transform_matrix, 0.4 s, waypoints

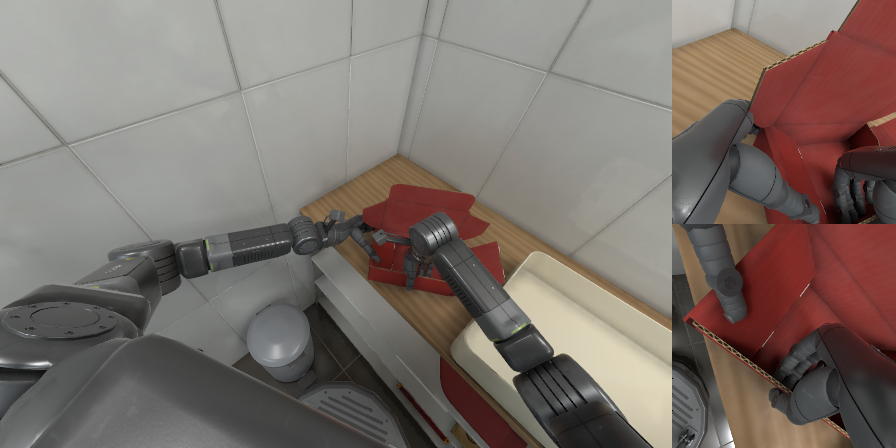R 434 -26 816, -42 -16 -90, 88 17 -44, 3, tips 15 34 123, 21 51 123, 4 53 123, -13 53 121, -28 53 109. L 496 79 865, 7 -84 -53, -99 -11 4, 96, tips 19 10 124, 21 -104 124, 4 -106 125, -12 -107 122, -28 -105 102. Base. Head 22 50. Camera 63 29 1449, 59 24 -77, 38 -93 0
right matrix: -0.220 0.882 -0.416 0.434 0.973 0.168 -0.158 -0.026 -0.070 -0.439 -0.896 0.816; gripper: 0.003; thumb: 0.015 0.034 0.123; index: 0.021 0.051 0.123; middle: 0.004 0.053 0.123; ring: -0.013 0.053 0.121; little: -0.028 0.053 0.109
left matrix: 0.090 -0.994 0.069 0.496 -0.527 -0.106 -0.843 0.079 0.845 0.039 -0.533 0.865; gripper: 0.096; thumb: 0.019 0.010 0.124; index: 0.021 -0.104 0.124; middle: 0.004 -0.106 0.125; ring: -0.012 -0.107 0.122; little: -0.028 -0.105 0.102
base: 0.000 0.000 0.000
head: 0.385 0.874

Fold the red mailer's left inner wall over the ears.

right matrix: -0.220 0.875 -0.431 0.433 0.973 0.164 -0.163 -0.026 -0.072 -0.455 -0.887 0.811; gripper: 0.000; thumb: 0.016 0.041 0.121; index: 0.021 0.055 0.125; middle: 0.004 0.057 0.126
left matrix: 0.056 -0.996 0.067 0.495 -0.552 -0.087 -0.830 0.082 0.832 0.010 -0.554 0.855; gripper: 0.085; thumb: -0.005 -0.003 0.123; index: 0.023 -0.091 0.127
head: 0.387 0.874
